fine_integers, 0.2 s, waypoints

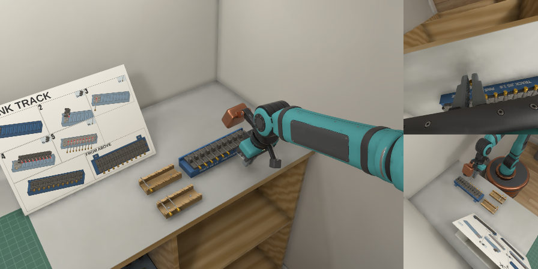R 630 103 35, 33 10 -94, -30 96 0, 6. Camera -109 496 824, 73 -24 -64, -32 -95 0
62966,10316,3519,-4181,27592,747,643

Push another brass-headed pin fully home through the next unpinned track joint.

63997,10619,3505,-4180,27594,737,0
